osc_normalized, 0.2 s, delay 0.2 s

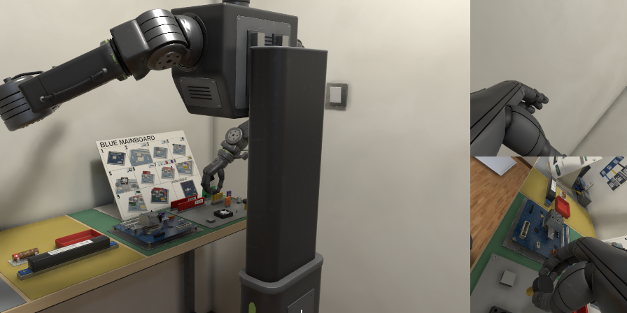R 369 -257 908, 0 0 -100, 34 94 0, 18, tips 13 23 104, 20 53 105, 6 54 105, -9 36 47, -18 35 42. L 583 72 1306, -12 -98 17, -96 7 -27, 81, tips 13 10 103, 18 -89 104, 3 -89 105, -11 -90 102, -24 -88 86. Base. Camera -622 763 1330, 64 -74 -21, -75 -66 2

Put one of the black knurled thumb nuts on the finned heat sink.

[0.061, 0.279, 0.039, -0.007, 0.001, -0.034, 0.91, 0.000, 0.000, 0.000, 0.000, 0.000, 0.000, 0.000, 0.000, 0.000, 0.000, 0.000, 0.000, 0.000, 0.000, 0.000, 0.000, 0.000, 0.000, 0.000, 0.000, 0.000, -1.00, 0.000, 0.000, 0.000, 0.000, 0.000, 0.000, 0.000, 0.000, 0.000, 0.000, 0.000, 0.000, 0.000, 0.000, 0.000, 0.000, 0.000, 0.000]
